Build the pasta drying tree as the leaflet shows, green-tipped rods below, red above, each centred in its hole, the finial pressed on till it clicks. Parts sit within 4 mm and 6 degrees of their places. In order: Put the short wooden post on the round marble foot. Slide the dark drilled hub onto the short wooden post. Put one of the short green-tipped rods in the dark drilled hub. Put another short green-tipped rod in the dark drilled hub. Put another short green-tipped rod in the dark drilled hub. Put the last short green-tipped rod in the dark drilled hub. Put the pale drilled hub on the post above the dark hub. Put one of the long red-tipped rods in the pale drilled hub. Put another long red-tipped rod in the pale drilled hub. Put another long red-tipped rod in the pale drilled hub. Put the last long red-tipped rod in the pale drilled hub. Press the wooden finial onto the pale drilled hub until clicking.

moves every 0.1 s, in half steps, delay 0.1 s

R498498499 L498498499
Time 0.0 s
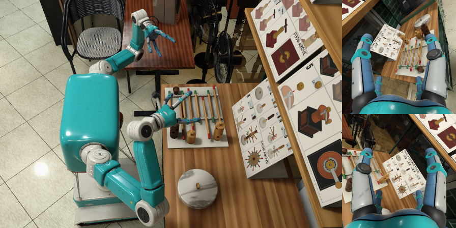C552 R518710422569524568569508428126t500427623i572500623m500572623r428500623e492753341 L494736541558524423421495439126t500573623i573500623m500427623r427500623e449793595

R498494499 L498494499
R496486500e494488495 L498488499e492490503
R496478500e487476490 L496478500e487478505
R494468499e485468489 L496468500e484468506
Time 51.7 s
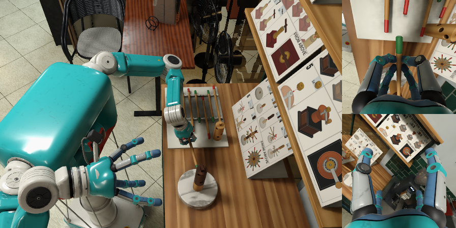C552 R494643323591524533532508406126t500427623i572500623m500572623r428500623e422682261 L527774427534594508550476583014t500514622i513500622m500486622r486500622e504729495

L502496490i480502488r521502487
L500496489i480502488r521502487
L500498489i480502488r521502487
L500498489i480502488r521502487
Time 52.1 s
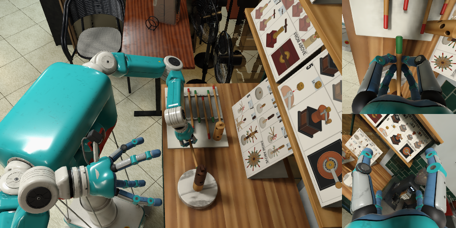C552 R493643323591524533532508406126t500427623i572500623m500572623r428500623e422682261 L528774424534594508550476583014t500514622i513500622m500486622r486500622e505729492

L500498489i480502488r521502487
L500496489i480502488r521502487
L500496489i480502488m500518489r521502487
L500498489i480502488r521502487
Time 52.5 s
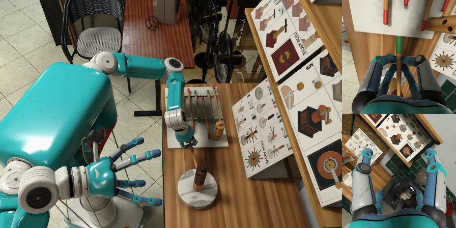C552 R494643323591524533532508406126t500427623i572500623m500572623r428500623e422682261 L528774422534594508549476583014t500514622i513500622m500486622r486500622e505730490

L501498492i480502488r521502487
Li480502488r521502487
Li480502488r521502487
Li480503488r521502487
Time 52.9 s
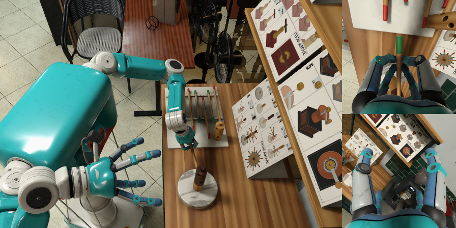C552 R494643323591524533532508406126t500427623i572500623m500572623r428500623e422682261 L529774421534594508549475583014t500514622i513500622m500486622r486500622e506730489

Li480503488r521503487
L500498491
L504498476
L507496459
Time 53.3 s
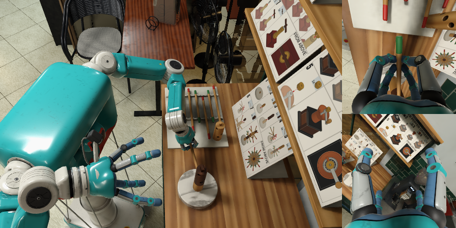C552 R493643323591524533532508406126t500427623i572500623m500572623r428500623e422682261 L529774419534594508549476583014t500514622i513500622m500486622r486500622e506730486

L510496454
L511496452
L508498453
L508498453
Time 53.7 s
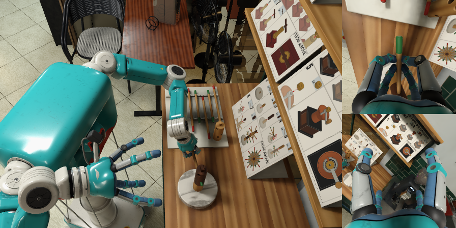C552 R494643323591524533532508406126t500427623i572500623m500572623r428500623e422682261 L531774408534594508549475583014t500514622i513500622m500486622r486500622e509730476

L508498453
L509496456
L507496459
L504496471
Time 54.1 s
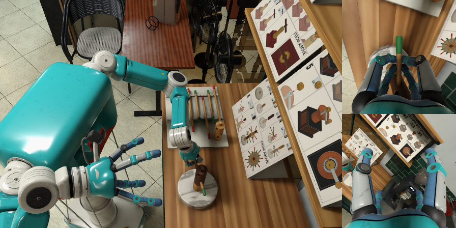C552 R494643323591524533532508406126t500427623i572500623m500572623r428500623e422682261 L533774400534594508549475583014t500514622i513500622m500486622r486500622e509730466

L501498487
hold
hold
hold
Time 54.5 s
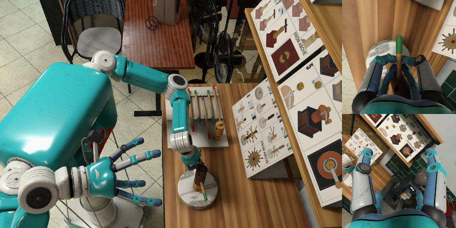C552 R493643323591524533532508406126t500427623i572500623m500572623r428500623e422682261 L534774397534594508550475583014t500514622i513500622m500486622r486500622e509730465

Lt500493497i489500495m500510495r511500495
Lt500499500i499500500m500501500r501500500
Lt500501500i501500500m500499500r499500500
Lt500502499i502500499m500498499r498500499
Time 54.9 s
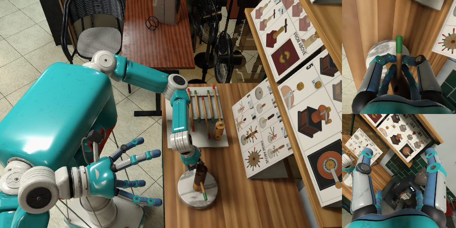C552 R494643323591524533532508406126t500427623i572500623m500572623r428500623e422682261 L534774397534594508550475583017t500516623i515500623m500485623r485500623e509730465

Lt500503499i503500499m500497499r497500499
Lt500506500i506500500m500494500r494500500
Lt500507500i507500500m500493501r493500500
Lt500504501i505500501m500495502
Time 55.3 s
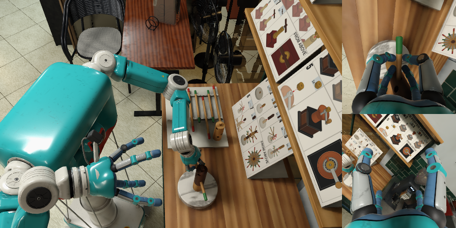C552 R494643323591524533532508406126t500427623i572500623m500572623r428500623e422682261 L534774397534594508550475583028t500521622i520500622m500480622r480500623e509730465

Lm500498501r498500501
hold
L497496507
L493494521
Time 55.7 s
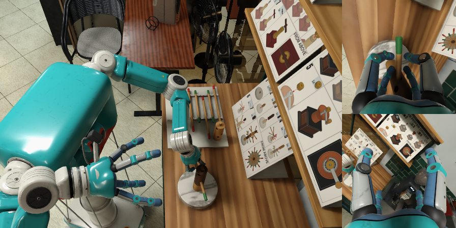C552 R494643323591524533532508406126t500427623i572500623m500572623r428500623e422682261 L534774397534594508550475583032t500523623i523500623m500477623r477500624e509730465

L492494523
L494496513
L498496504
hold
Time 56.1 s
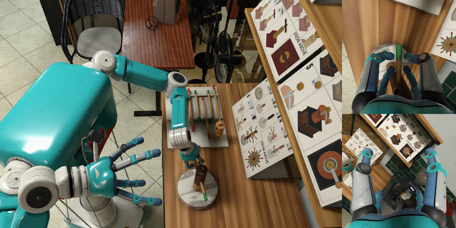C552 R493643323591524533532508406126t500427623i572500623m500572623r428500623e422682261 L533774400534594508550475583032t500523623i523500623m500477623r477500624e509730468

hold
hold
Lt500496500i496500500m500504500r505500500
Lt500495500i495500500m500505500r506500500
Lt500495500i495500500m500505500r506500500
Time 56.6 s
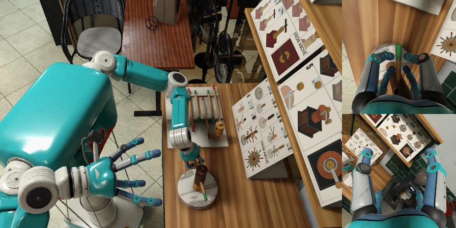C552 R494643323591524533532508406126t500427623i572500623m500572623r428500623e422682261 L533774400534594508549475583025t500519623i519500623m500481623r481500624e509730468

Lt500495500i495500500m500505500r506500499
Lt500495500i495500500m500505500r506500499
Lt500495500i495500500m500506500r506500500
Lt500498499i496500498m500504498r504500498
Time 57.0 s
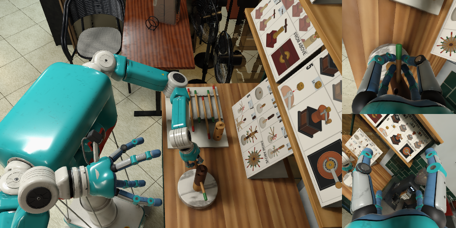C552 R494643323591524533532508406126t500427623i572500623m500572623r428500623e422682261 L533774400534594508550475583018t500515624i517500624m500483624r485500624e509730468

Lt500494496i490500494m500510494r510500494
Lt500490494i484500491m500516491r516500491
Lt500489494i484500491m500516491r516500490
Lt500490495i485500492r516500491
